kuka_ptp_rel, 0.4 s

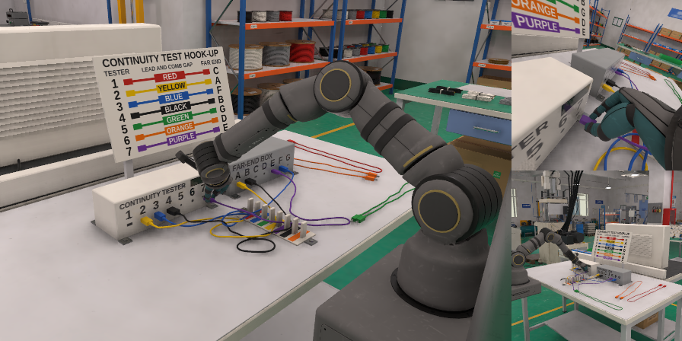R joints 6 52 25 82 97 -57 -24, 636 -7 40, 47 3 -88, 10 -99 2, 2, tips 13 29 104, 14 48 106, 5 38 53. Torso joints 514. Base. Camera -137 669 525, 63 -68 -37, -72 -69 3

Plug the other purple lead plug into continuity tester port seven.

PTP_REL {A1 0.07, A2 -0.55, A3 -0.06, A4 1.13, A5 -0.20, A6 0.16, A7 0.71}
GRIP(0.0)
SET_thumb({thumb_x -0.1, thumb_y -8.0, thumb_z 3.6})
SET_index({index_x -1.3, index_y 8.8, index_z 4.0})
